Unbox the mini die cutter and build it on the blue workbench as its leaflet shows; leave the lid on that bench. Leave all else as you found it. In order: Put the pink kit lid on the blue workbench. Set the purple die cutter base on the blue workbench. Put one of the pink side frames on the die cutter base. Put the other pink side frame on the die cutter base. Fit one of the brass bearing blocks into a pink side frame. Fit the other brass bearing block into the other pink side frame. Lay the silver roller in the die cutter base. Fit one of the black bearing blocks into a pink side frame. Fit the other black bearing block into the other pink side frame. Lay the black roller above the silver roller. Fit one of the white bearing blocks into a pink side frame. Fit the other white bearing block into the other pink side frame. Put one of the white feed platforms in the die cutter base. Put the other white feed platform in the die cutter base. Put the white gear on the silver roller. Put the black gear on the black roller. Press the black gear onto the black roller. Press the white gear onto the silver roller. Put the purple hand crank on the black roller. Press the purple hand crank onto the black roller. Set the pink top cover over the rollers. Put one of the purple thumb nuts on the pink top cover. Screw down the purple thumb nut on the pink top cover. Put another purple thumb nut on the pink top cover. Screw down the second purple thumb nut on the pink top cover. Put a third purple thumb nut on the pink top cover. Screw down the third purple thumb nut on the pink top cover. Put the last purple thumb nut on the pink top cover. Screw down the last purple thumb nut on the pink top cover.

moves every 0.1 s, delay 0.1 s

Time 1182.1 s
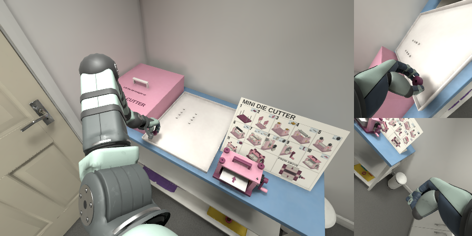C546 R633628194500600499556501583000t518537568i515538604m505537562r491534556e590522183 L477663382500600501445501417020t513480605i520447606m505448605r491464547e457549342 E554546

L520465469499503500500t501487497i499507498m500506498
L518467472499503500500t501486497
L514473478i499507498
L510481484500502500500e515482491
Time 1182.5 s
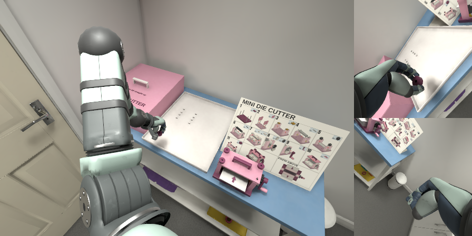C546 R633628194499600499556501583000t518537568i515538604m505537562r491534556e590522184 L485649370500600500441500419019t513479605i520447606m505448606r491464547e464535336 E554546

L504491491e511491496
L501497497
hold
hold
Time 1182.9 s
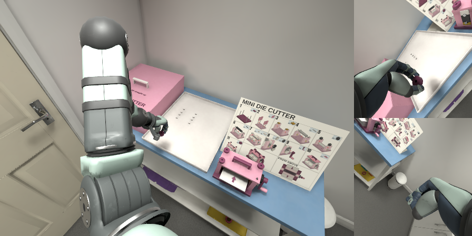C546 R633628194499600499556501583000t518537568i515538604m505537562r491534556e590522183 L487647368500600500440500420019t513479605i520447606m505448606r491464547e467532335 E554546

hold
B502496501
B506490503
B510483505
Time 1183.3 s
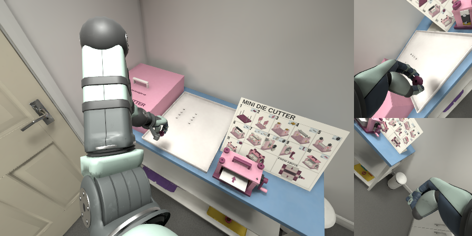C546 R633627194500600499556501583000t518537568i515538604m505537562r491534556e592522183 L487647368500600500440500420019t513479605i520447606m505448606r491464547e469532334 E554546

B515476506
B519469508
B523463510
B526457511
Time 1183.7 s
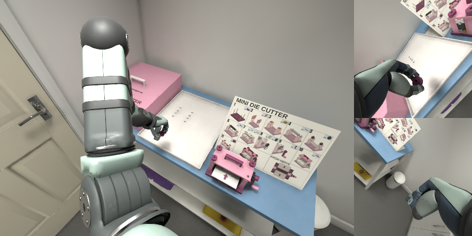C546 R633628194500600499556501583000t518537568i515538604m505537562r491534556e591523183 L487647368500600500440500420019t513479605i520447606m505448606r491464547e468532335 E554546

B529452512
B531449514
B533445515
B535442515
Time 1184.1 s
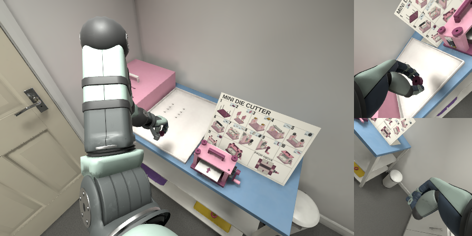C546 R633628194500600499556501583000t518537568i515538604m505537562r491534556e591523183 L487647368500600500440500420019t513479605i520447606m505448606r491464547e468532335 E554546

B537441515
B538440516
B537439516
B536440516
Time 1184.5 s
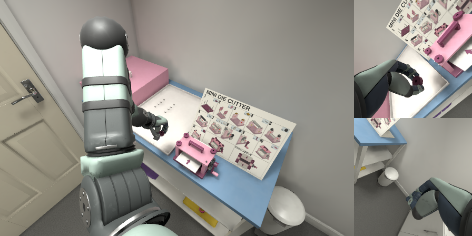C546 R633628195499600499556501583000t518537568i515538604m505537562r491534556e590523183 L487647368500600500440500420019t513479605i520447606m505448606r491464547e467532335 E554546

B536442516
B535445515
B532448514
B529451512
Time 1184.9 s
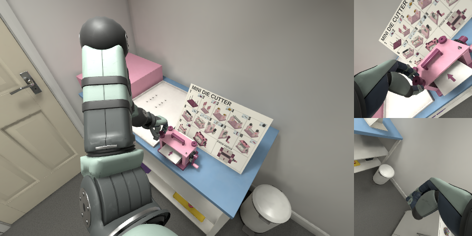C546 R632628195499600499556501583000t518537568i515538604m505537562r491534556e590522184 L486647368500600500440500420019t513479605i520447606m505448606r491464547e466532335 E554546

B527456511
B524462510
B520468509
B515474507
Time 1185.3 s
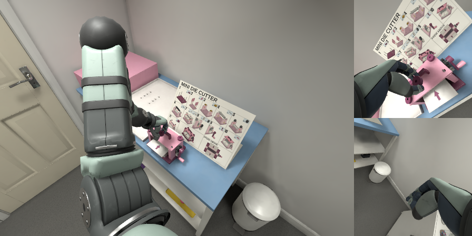C546 R632628195499600499556501583000t518537568i515538604m505537562r491534556e589522184 L486647368499600500440500420019t513479605i520447606m505448606r491464547e466532335 E554546

B511480505
B507487503
hold
hold
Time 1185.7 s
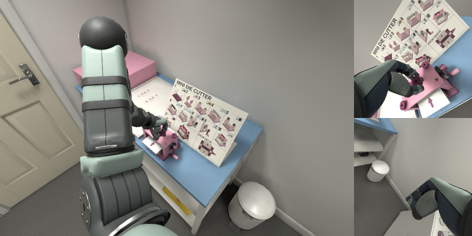C546 R632628195499600499556501583000t518537568i515538604m505537562r491534556e589522184 L486647368499600500440500420019t513479605i520447606m505448606r491464547e466532336 E554546

hold
hold
hold
hold
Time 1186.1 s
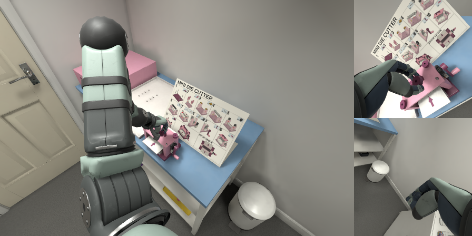C546 R633628194500600499556501583000t518537568i515538604m505537562r491534556e591522183 L487647368500600500440500420019t513479605i520447606m505448606r491464547e468532335 E554546

hold
Li498508497
hold
hold
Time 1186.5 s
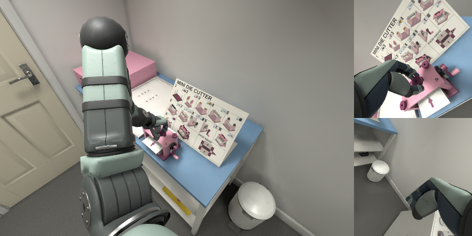C546 R633628194499600499556501583000t518537568i515538604m505537562r491534556e590523183 L486647368500600500440500420019t513480605i520448605m505448606r491464547e467532335 E554546

L505500491
L512502483
L511508484500501500500
L506514490
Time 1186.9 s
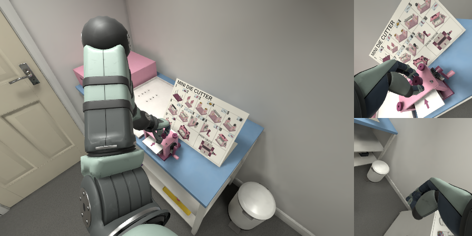C546 R633628194499600499556501583000t518537568i515538604m505537562r491534556e590523184 L490649363500600500440500420019t513480605i519448605m505448606r491464547e468533336 E554546

L502511495
L499504499
hold
hold
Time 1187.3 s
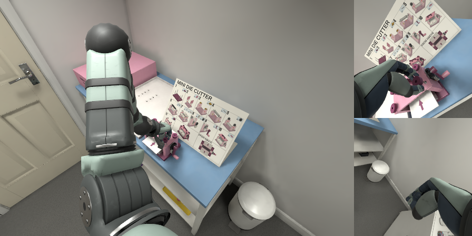C546 R633628194499600499556501583000t518537568i515538604m505537562r491534556e590522183 L491652362500600500439500420019t513480605i519448605m505448606r491464547e467536337 E554546

hold
L500501499501502500500
L501504500501504500500
L501505500500505499500
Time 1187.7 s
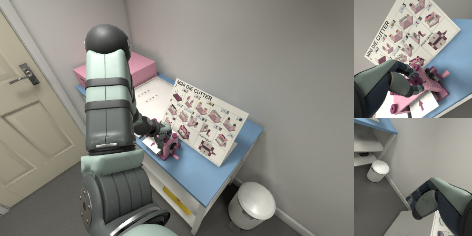C546 R633628194499600499556501583000t518537568i515538604m505537562r491534556e590523184 L491652362500600501437500422019t513480605i519448605m505448606r491464547e467537338 E554546

L500505501500505499500
L500505500500505500500
L500504500500505500500
L501504500500505500500
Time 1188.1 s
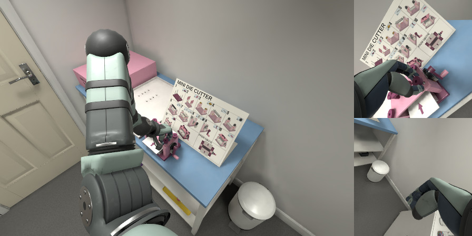C546 R633628194499600499556501583000t518537568i515538604m505537562r491534556e590522183 L492655363500600500432501427019t513480605i519448605m505448606r491464547e465540339 E554546

L500504500500504500500
L500504499
L499505499
L499505499
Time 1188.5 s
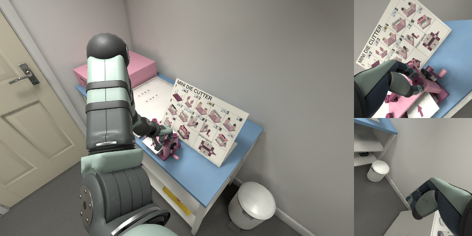C546 R633628194499600499556501583000t518537568i515538604m505537562r491534556e590522183 L492657363500600500429501429019t513480605i519448605m505448606r491464547e464542340 E554546

L500504499
L500502499
hold
hold
L500500498500520500500t501485496
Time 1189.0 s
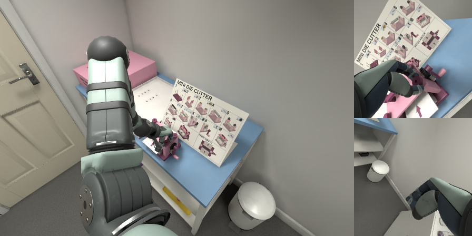C546 R633628194499600499556501583000t518537568i515538604m505537562r491534556e590523183 L492658363501600500429501429019t512479605i519447605m505448605r491464547e464543341 E554546

L500499498500540500500m500506497
L500499498500549500500
L500499498500550500500t501487497i499507498m500505498
L499499498500551500500
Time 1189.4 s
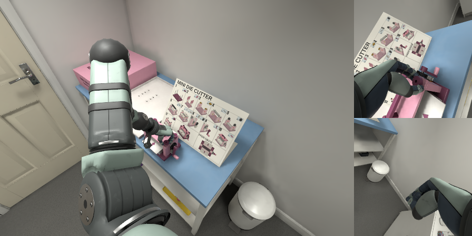C546 R633628194499600499556501583000t518537568i515538604m505537562r491534556e590523183 L492658363501600500402501478019t513479605i519447605m505448605r491464547e466547343 E554546

L499499498500552500500
L499498498500553500500
L498498498500553500500
L498498498500552501500t500486496i499508497m500506497
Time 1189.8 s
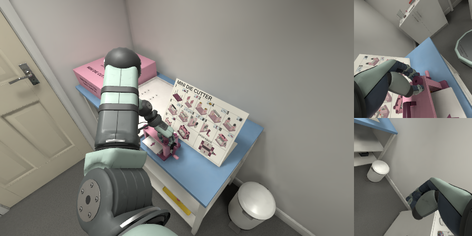C546 R633628194499600499556501583000t518537568i515538604m505537562r491534556e590522183 L492658362501600500415501553019t513479605i519447606m505448606r491464547e473554346 E554546

L498498499500552501500t500486496i499509497m500507497
L498498499500552501500
L498498499501552501500i499510497
L499497500501553501500
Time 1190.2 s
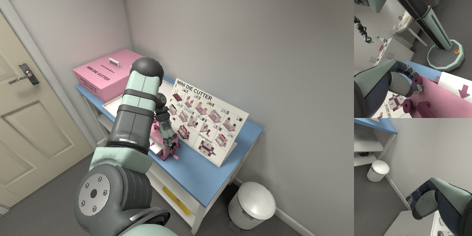C546 R632628194499600499556501583000t518537568i515538604m505537562r491534556e590522183 L491658362501600499477501597019t513478605i520446606m505447606r491464547e491560346 E554546

L499497501500552501500t500490498i499507498m500506498
L499497501500550501500t500497499i500503499m500502499e562511475
L499496501501546500500t500501500i499500500m500500499
L500496501501531500500i500499500m500499500
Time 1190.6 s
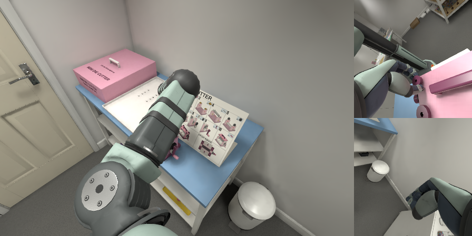C546 R632628194499600499556501583000t518537568i515538604m505537562r491534556e590522183 L491659362500600498551501586020t513479605i520445606m505446606r491464547e517566336 E554546

L500497501501514500500t500501500
L498498502501505500500t500502500i500500499m500499500
Lt500504500i499499499m500498499
Lt500506500i499495499m500492499r500501502
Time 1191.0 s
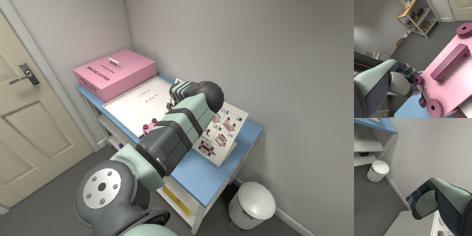C546 R632628194499600499556501583000t518537568i515538604m505537562r491534556e590522183 L491658362500600499569501573024t513480605i520442606m505444606r491464547e522567333 E554546

L499499500i500493500m500491499r500501504
Lt500502500i500495500m500492499r500502505
L499499499500496500500i501499500m500498500r500501505
L498499498500480500500m500501500r500501504
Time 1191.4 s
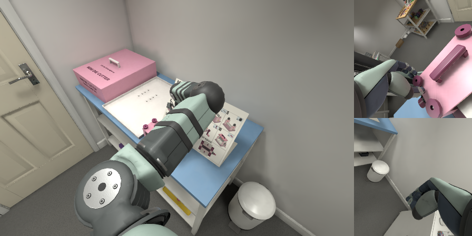C546 R632628194499600499556501583000t518537568i515538604m505537562r491534556e590522183 L491658362500600499568501573036t512485605i519436605m505435605r491466552e521567333 E554546

L498499498500463499500r500500503
L497500499501452499500m500502500
L497500499500449499500
L498500499500448499500
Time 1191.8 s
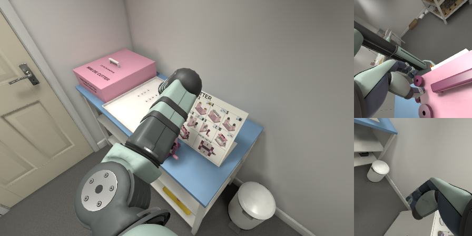C546 R632628194499600499556501583000t518537568i515538604m505537562r491534556e590522183 L491658362500600500518500598035t513484605i520437605m505437605r491466555e498560344 E554546

L500500498500447500500
L500500498500447500500
L500499498500448499500
L499499498500448499500
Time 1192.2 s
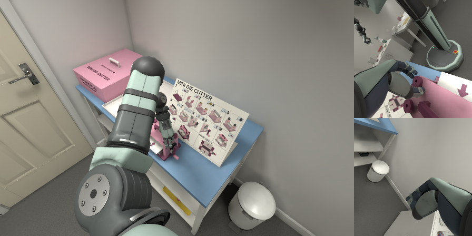C546 R632628194499600499556501583000t518537568i515538604m505537562r491534556e590522183 L491658362500600500443501582034t513484605i520437605m505438605r491466555e477555346 E554546

L499500499500448500500
L499500499500448500500
L500499499500448499500t500498500i500501500m500501500
L500499500500448499500t500495500i500505500m500505500
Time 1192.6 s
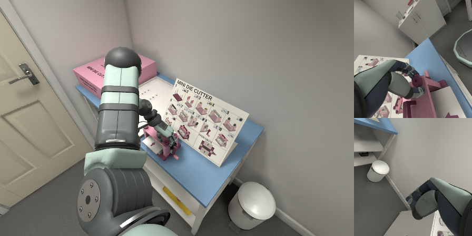C546 R633628194499600499556501583000t518537568i515538604m505537562r491534556e590522183 L491658362501600500402501518034t513484605i520437605m505438605r491466555e467548343 E554546

L500500500500449500500t500495500
L499500500501450500500t500495500i500505500m500505500
L499499500501454500500t500495500i500505500m500505500
L499499500501470500500t500495500i500505500m500505500
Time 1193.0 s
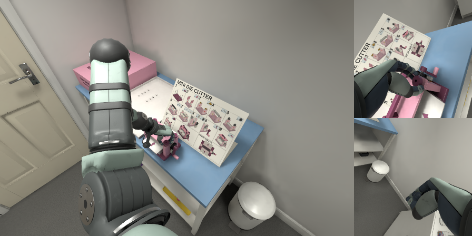C546 R633628194499600499556501583000t518537568i515538604m505537562r491534556e590522183 L491658363501600500416501446024t513479605i520443605m505443605r491466555e464543341 E554546

Lt500498500i500503500m501500500
L499499500500515500500t501495499m500502499
L499499500500537500500t502490497i499503499m500504498r500500498
L499499500500547500500t501486496i499505498m499507497
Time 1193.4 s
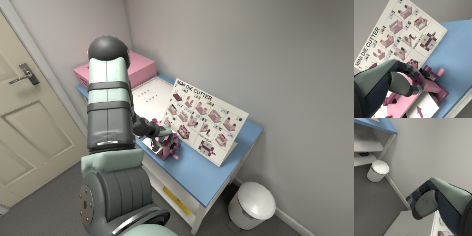C546 R632628194499600499556501583000t518537568i515538604m505537562r491534556e590522184 L491658363501600500417501445021t513478605i520445606m505444605r491466555e464544342 E554546

L499499500500550500500t500488496m500506498r500500497
L500499499501552500500t498487496i499507498m500507498
L500499499501553500500r500500498
L500498499500553501500t498488497r500500498
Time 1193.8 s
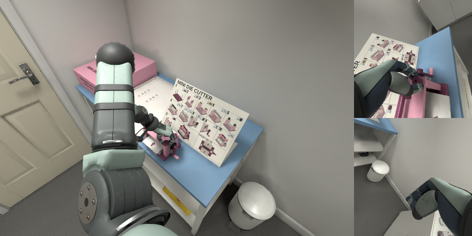C546 R633628194499600499556501583000t518537568i515538604m505537562r491534556e590522183 L491658362501600500401501516019t515476604i520445605m505444605r491466552e469550344 E554546

L500498499500553501500t498490497i499505499m500506498r500500498
L500498499500553500500t498492498i499504499m500505498r500500498
L500498499500553500500t498491497r500499498
L500498498500552501500t498490497i499505499m500506498r500499498
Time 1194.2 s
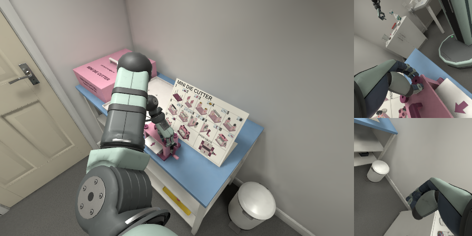C546 R633628194499600499556501583000t518537568i515538604m505537562r491534556e590522183 L491658362501600500442501582019t514476604i520445605m505444605r491466550e481557347 E554546

L500498498500552501500t498488497r500499498
L500497498500552500500
L500497498500552500500t499490498m500505499
L501497498500550501500t500497499i500501499m500502499
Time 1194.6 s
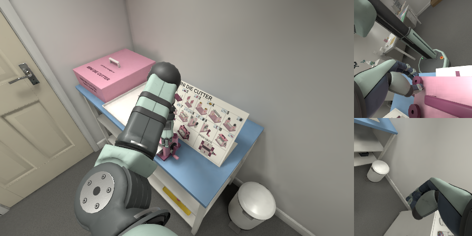C546 R632628194500600499556501583000t518537568i515538604m505537562r491534556e590522183 L491658362500600499517501599019t514477605i520446605m505445605r491465548e505563342 E554546

L501496498501545501500t500500499i500499500m500499500r500500501e562514467
L501496498501531500500t500501500e542509473
L500497498i500499500m500499500
L498499499500485500500t499501500m500499500
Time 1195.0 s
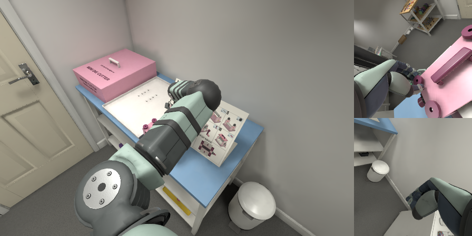C546 R632628194499600499556501583000t518537568i515538604m505537562r491534556e589522183 L491657362499600499566501575023t515479605i520443606m505444605r491465548e522567332 E554546

L496501501500463499500t499503500i500498500m500497500
L496502502500452499500t499506500i499494500m500494500r500501502
L497501501500449499500r500501504
L498500499500447499500t500503500i500496500r500501505
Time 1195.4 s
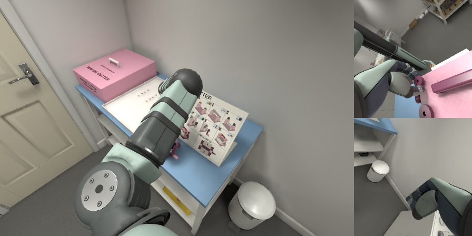C546 R632627194499600499556501583000t518537568i515538604m505537562r491534556e590522183 L491657362500600499518501598031t513483605i520439606m505440605r491466550e498561344 E554546

L499500497500447500500r500500504
L500500497500447500500t500499500r500500503
L500499498500448499500
L500500499500448499500
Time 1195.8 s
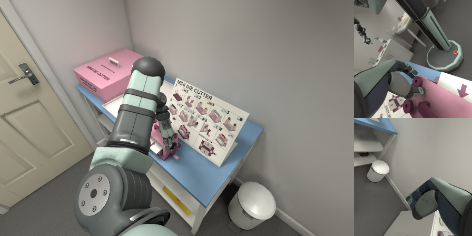C546 R632627194499600499556501583000t518537568i515538604m505537562r491534556e590522183 L491657362501600499443501582035t513484605i520437606m505437605r491466554e478555347 E554546

L499500499500448500500r500500501
L499500499500448500500
L500499499500448500500t499497500i500503500m500502500
L500499500501448500500t499494500i500506500m500505500
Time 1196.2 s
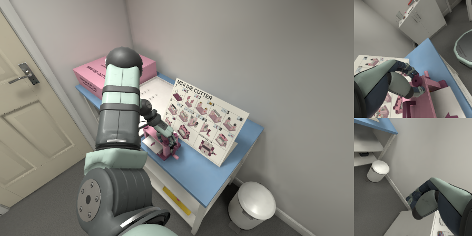C546 R633627194499600499556501583000t518537568i515538604m505537562r491534556e590522183 L491658362501600499402501518034t513484605i520437606m505437605r491466555e468548343 E554546

L499499500501449500500i500506500m500505500e488486493
L499499500500451500500t500494500i500506500m500505500
L500500500500455500500t500495500i500506500m500506500
L499500500501469500500t500497500i500501500m500501500
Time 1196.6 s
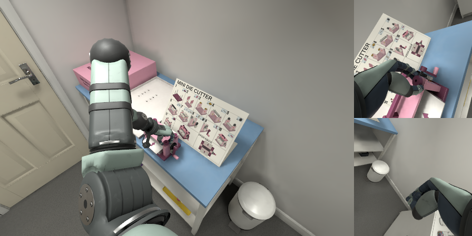C546 R633628194499600499556501583000t518537568i515538604m505537562r491534556e590523184 L491658363501600499416500447022t512478605i520443606m505442606r491466556e465543341 E554546

L499499500t501495499i499503499m500502499r500500499
L499499500501515500500t503490497i499505498m500504498r500500497
L499499500500537500500
L499499500500548500500t502489497i499507498m500505498
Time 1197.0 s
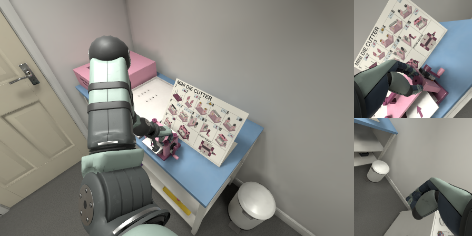C546 R633628194499600499556501583000t518537568i515538604m505537562r491534556e590523183 L491658363500600500417501445020t512477605i520444606m505444605r491466554e465544342 E554546

L500499499500550500500r500500498
L500499498500551500500r500500498
L499499498500552500500r500500498
L499498498500553500500
